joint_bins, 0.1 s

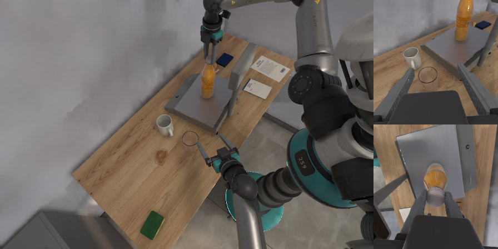R joints 26 120 -34 101 -65 81 140, 248 -497 350, 1 -1 -100, 56 -83 1, 31. L joints 66 32 -89 130 -144 37 -145, 302 -154 271, 21 -85 -48, -97 -24 0, 80. Torso joints 298. Camera 389 118 893, -1 -50 -87, -99 12 -6

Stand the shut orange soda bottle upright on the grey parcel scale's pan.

128 128 126 129 127 126 128 76 128 128 128 128 128 128 128 254 128
